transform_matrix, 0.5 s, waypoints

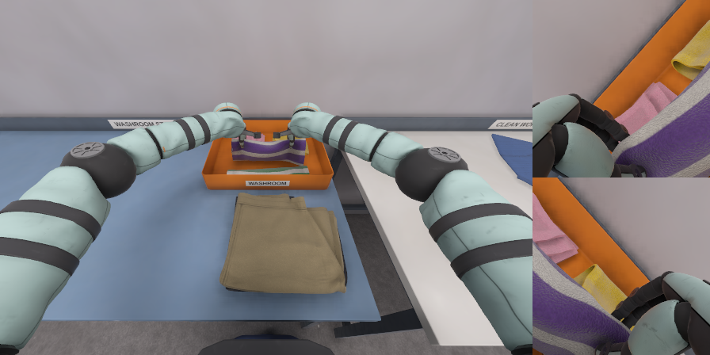R 758 -93 896, 16 0 -99, 99 0 16, 21, tips 13 22 105, 17 56 106, 4 55 106. L 756 89 897, 17 0 -99, -99 0 -17, 18, tips 12 -23 105, 18 -53 106, 3 -53 105. Base. Head 0 34. Camera 193 0 1296, 69 0 -73, 0 -100 0
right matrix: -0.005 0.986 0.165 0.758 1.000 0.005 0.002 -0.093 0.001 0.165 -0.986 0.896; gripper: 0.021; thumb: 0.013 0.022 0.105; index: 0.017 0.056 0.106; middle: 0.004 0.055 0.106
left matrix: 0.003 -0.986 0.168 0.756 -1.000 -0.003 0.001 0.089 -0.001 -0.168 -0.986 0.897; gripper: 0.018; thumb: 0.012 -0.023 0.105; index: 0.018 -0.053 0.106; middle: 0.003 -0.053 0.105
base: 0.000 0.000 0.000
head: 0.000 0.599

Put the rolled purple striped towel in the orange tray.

right matrix: -0.005 0.991 0.135 0.743 1.000 0.005 0.001 -0.094 0.001 0.135 -0.991 0.883; gripper: 0.018; thumb: 0.013 0.025 0.104; index: 0.017 0.055 0.106; middle: 0.004 0.054 0.105
left matrix: 0.002 -0.990 0.141 0.743 -1.000 -0.002 0.002 0.089 -0.001 -0.141 -0.990 0.884; gripper: 0.003; thumb: 0.012 -0.026 0.104; index: 0.018 -0.051 0.105; middle: 0.003 -0.052 0.105
head: 0.000 0.597
